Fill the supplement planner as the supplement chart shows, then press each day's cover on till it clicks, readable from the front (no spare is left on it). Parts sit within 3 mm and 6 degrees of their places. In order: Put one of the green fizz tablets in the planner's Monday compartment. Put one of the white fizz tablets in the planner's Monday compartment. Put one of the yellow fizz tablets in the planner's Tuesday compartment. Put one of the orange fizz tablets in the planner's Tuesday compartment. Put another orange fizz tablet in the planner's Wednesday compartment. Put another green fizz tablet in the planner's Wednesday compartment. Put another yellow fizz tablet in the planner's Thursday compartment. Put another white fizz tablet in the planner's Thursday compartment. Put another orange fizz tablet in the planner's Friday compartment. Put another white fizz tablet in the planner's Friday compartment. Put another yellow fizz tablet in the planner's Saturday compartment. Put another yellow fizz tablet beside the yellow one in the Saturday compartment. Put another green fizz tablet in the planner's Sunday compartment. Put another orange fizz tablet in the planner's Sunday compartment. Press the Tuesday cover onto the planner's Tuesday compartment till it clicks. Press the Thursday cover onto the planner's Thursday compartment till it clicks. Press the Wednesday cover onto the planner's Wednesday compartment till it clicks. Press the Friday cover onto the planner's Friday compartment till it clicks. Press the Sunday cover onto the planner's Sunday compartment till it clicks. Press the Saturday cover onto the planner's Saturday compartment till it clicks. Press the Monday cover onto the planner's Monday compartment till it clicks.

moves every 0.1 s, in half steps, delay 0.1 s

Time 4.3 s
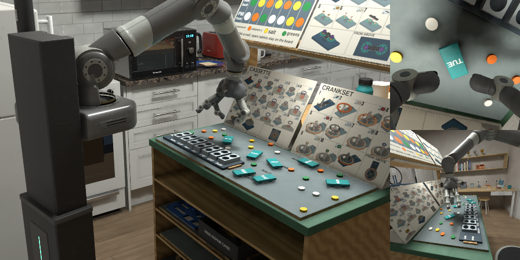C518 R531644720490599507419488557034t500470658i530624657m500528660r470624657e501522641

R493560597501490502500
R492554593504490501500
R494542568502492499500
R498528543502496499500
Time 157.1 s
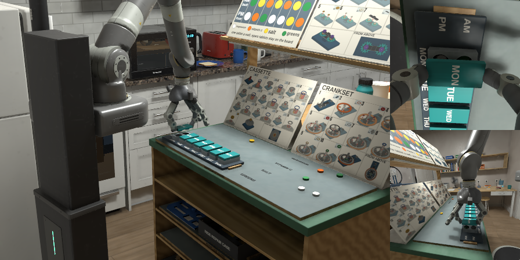C518 R485652730501600501582499557067t500454674i530608670m500544676r470599675e466501677

hold
hold
R498510500500500502500
R496522499
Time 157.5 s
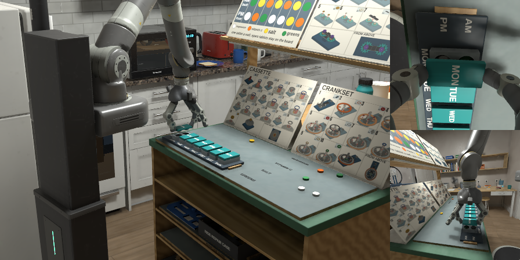C518 R485652730500600500583500556067t500454674i530608670m500544676r470596676e466501677

R498524500
R500516500
R500512500
R500512500
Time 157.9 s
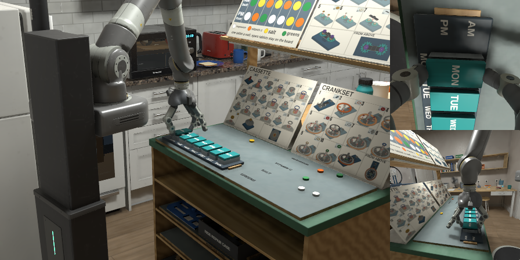C518 R484657730500600500583500556067t500454674i530608670m500544676r470596676e467504679

R502514500
R500516500
R500516500
R500522500
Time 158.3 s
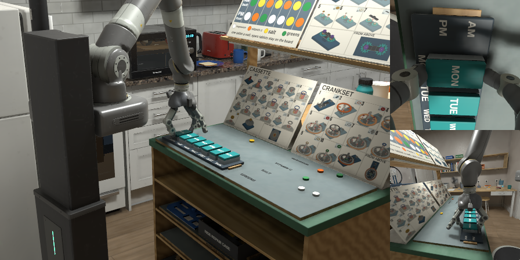C518 R485658730500600500583500556067t500454674i530608670m500544676r470596676e468505680

hold
R498518500
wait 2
R498506500
R498496500
R498496500
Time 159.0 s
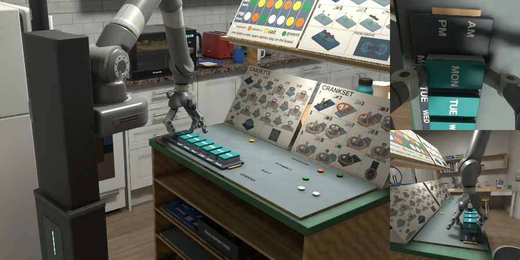C518 R485659730500600500583500556067t500454673i530608670m500544675r470596676e468506680

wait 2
R498498500t500515498m500477496
Rt500499500m500499500
R498488500t500499502m500501502
R498474500t500497502m500502502
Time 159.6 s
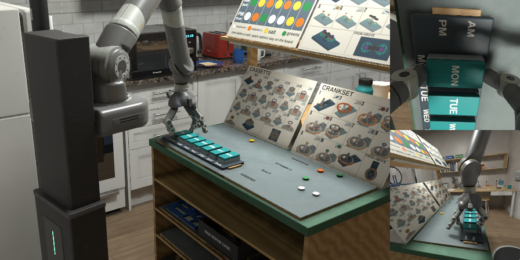C518 R485658730500600500583500556069t500453674i530608670m500545676r470596676e467505680

R500456500t500497502m500502502
R501442494t500492501i500505497m500506501r500508496
R502430482t500485500i500508494m500515500r500517490
R501424469t500478500i500511492m500522500r500517490
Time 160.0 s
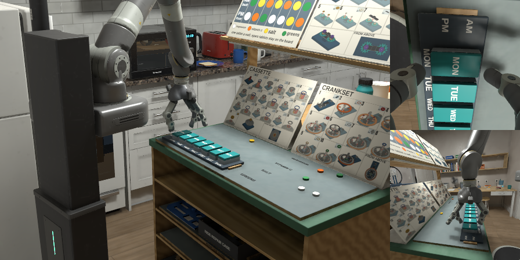C518 R484649730500600500583500556077t500449676i530609670m500549678r470598675e465499675

R500420457t500473500i500508494m500526500r500516489
R502420449t500472499i500506495m500526499r500513490
R502428447t500481501i500505496m500520499r500509492
R502440449i500505496r500506495
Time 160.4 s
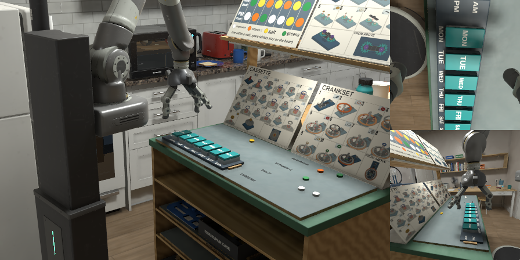C518 R485632721500600501583499556136t500420676i530617664m500579679r470619662e460487661

R501456459i500508493
R500470473t500496499i500505496
R501486488i500503497
hold
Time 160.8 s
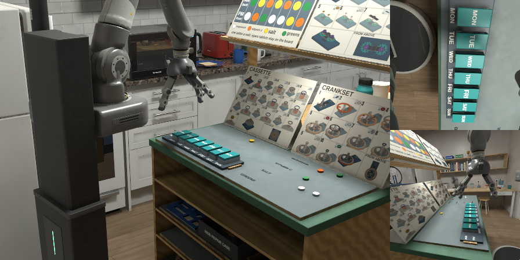C518 R485621712500600501583500556152t500410677i530623659m500591678r470625657e455480650

hold
Ri500501499
hold
hold
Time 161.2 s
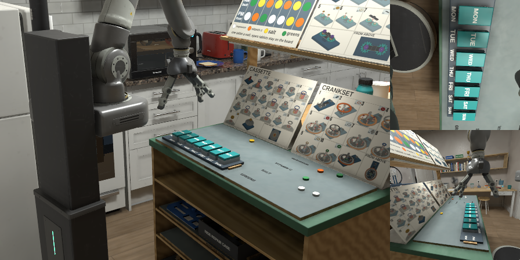C518 R485621711500600500583500556152t500407676i530624657m500591678r470625657e455480650

hold
hold
hold
hold
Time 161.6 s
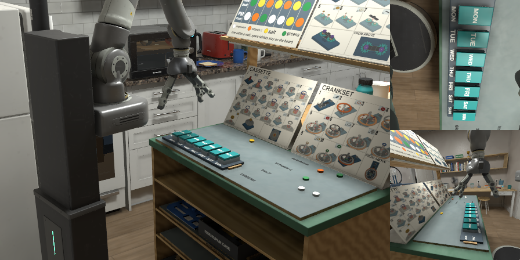C518 R485621711500600500583500556152t500407676i530624657m500591678r470625657e455480650

hold
hold
hold
hold
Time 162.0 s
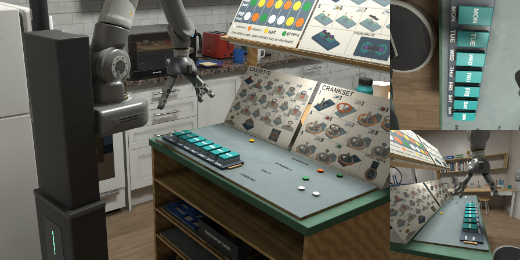C518 R485621711500600500583500556152t500407676i530624657m500591678r470625657e455480650

done
